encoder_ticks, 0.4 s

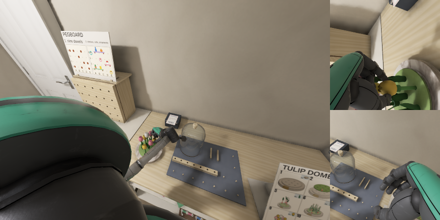R joints 54 65 -34 118 -87 74 -151, 418 -164 480, -18 38 -91, 91 42 0, 30, tips 15 24 125, 21 69 126, 4 70 125, -12 70 122, -28 72 109. L joints -4 12 -1 100 144 91 -140, 352 405 113, -37 35 -86, -64 -76 -3, 8, tips 9 -32 123, 16 -65 125, 7 -45 63, -11 -43 56, -22 -42 51. Torso joints 424. Base. Head 42 38. Camera 64 55 716, 58 53 -62, 67 -74 0
2658,2786,1665,3391,1061,2886,333,30,15,24,125,21,69,126,4,70,125,-12,70,122,-28,72,109,2005,2182,2035,3186,3688,3083,455,8,9,-32,123,16,-65,125,7,-45,63,-11,-43,56,-22,-42,51,424,0,0,2048,2526,2481

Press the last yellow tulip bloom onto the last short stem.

2659,2787,1666,3391,1062,2887,333,30,15,24,125,21,69,126,4,69,125,-12,70,122,-28,72,109,2000,2182,2040,3196,3700,3093,441,0,16,-47,119,17,-47,120,7,-45,62,-11,-44,56,-22,-42,51,424,0,0,2048,2525,2481
